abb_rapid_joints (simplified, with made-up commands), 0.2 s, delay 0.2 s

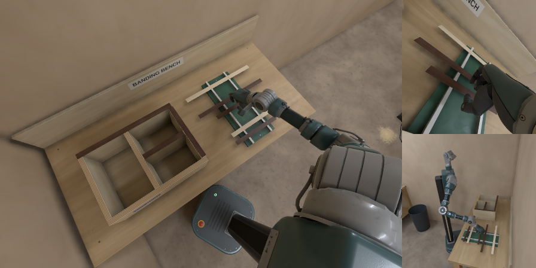R joints -35 33 26 92 36 -37 10, 295 -517 825, 0 -1 -100, 90 -45 0, 17, tips 17 25 106, 17 69 108, 6 44 74, -10 40 66, -22 40 59. Torso joints 867. Base. Camera 275 -32 1645, 12 -30 -95, -88 -48 4
MoveAbsJ [-34.5,33.4,25.7,92.5,36.3,-36.6,9.7], v10, fine, tool0;
g_MoveTo 16.6;
Set_thumb [16.6,24.9,106.2];
Set_index [16.9,69.2,108.1];
Set_middle [6.5,43.7,73.7];
Set_ring [-9.6,40.2,66.2];
Set_little [-21.7,39.5,59.0];
Set_torso [866.6];
Set_base [0.0,0.0,0.0];

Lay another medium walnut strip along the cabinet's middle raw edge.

MoveAbsJ [-34.2,33.4,25.5,92.4,36.1,-36.7,9.8], v10, fine, tool0;
g_MoveTo 16.1;
Set_index [16.8,69.3,108.0];
Set_middle [6.5,43.8,73.1];
Set_ring [-9.6,40.2,66.3];
Set_little [-21.6,39.5,59.1];
Set_base [-0.1,-0.1,0.0];
